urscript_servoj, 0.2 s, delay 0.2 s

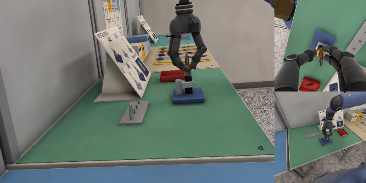R joints 133 25 -104 127 -70 34 161, 532 -18 127, -1 0 -100, 85 53 0, 15, tips 0 -20 176, 15 16 178, -15 18 178. Torso joints 460. Base. Camera 353 1046 337, 33 -91 -26, -95 -31 -11
servoj([2.3288, 0.4445, -1.8116, 2.2149, -1.2198, 0.6016, 2.8123])
rq_move(229)
set_thumb([0.000, -0.020, 0.176])
set_index([0.015, 0.016, 0.178])
set_middle([-0.015, 0.018, 0.178])
set_torso([0.460])
set_base([0.000, 0.000, 0.0000])

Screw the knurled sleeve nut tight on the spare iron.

servoj([2.3300, 0.4434, -1.8135, 2.2139, -1.2207, 0.6033, 2.7680])
rq_move(225)
set_thumb([0.000, -0.021, 0.176])
set_index([0.015, 0.019, 0.178])
set_middle([-0.015, 0.020, 0.178])
set_base([0.000, 0.000, 0.0003])
